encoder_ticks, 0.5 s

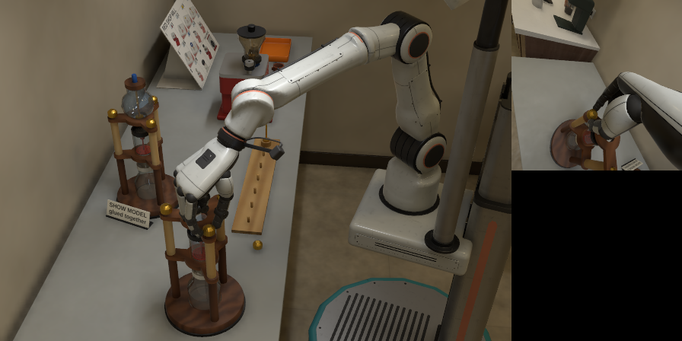R joints -55 12 91 -10 47 -16, 416 551 329, 1 0 -100, 54 84 1, 12, tips 20 43 176, 22 89 178, 10 63 99, -14 59 88, -31 58 79. Torso joints 471. Base. Camera -103 1466 1244, 32 -74 -59, -92 -40 -1
1424,2181,3080,1930,2581,1871,12,20,43,176,22,89,178,10,63,99,-14,59,88,-31,58,79,471,0,0,2048

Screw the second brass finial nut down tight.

1423,2181,3080,1928,2582,1872,4,1,49,176,41,82,178,9,63,99,-14,59,88,-30,58,79,471,0,0,2048
